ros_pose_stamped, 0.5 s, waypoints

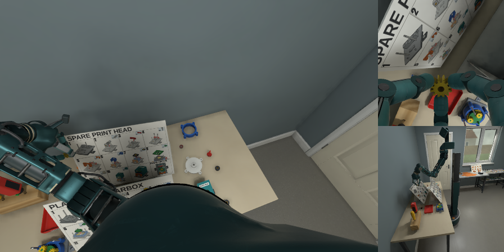R 459 352 300, 1 -11 -99, -100 -1 -1, 21, tips 0 -19 152, 16 9 151, -16 9 152. Base. Camera 100 -18 856, 55 -13 -82, -23 -97 0
pose: {position: {x: 0.4594, y: 0.3515, z: 0.3003}, orientation: {x: 0.708, y: -0.704, z: 0.043, w: 0.033}}
gripper: {position: 0.0207}
thumb: {thumb_x: 0.0000, thumb_y: -0.0186, thumb_z: 0.1516}
index: {index_x: 0.0161, index_y: 0.0093, index_z: 0.1512}
middle: {middle_x: -0.0161, middle_y: 0.0093, middle_z: 0.1517}
base: {forward: 0.0000, left: 0.0000, turn_left: 0.000}

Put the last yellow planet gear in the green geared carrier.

pose: {position: {x: 0.3738, y: 0.4432, z: 0.2797}, orientation: {x: 0.778, y: -0.626, z: 0.037, w: 0.028}}
gripper: {position: 0.0056}
thumb: {thumb_x: 0.0000, thumb_y: -0.0085, thumb_z: 0.1473}
index: {index_x: 0.0041, index_y: 0.0013, index_z: 0.1443}
middle: {middle_x: -0.0041, middle_y: 0.0003, middle_z: 0.1457}
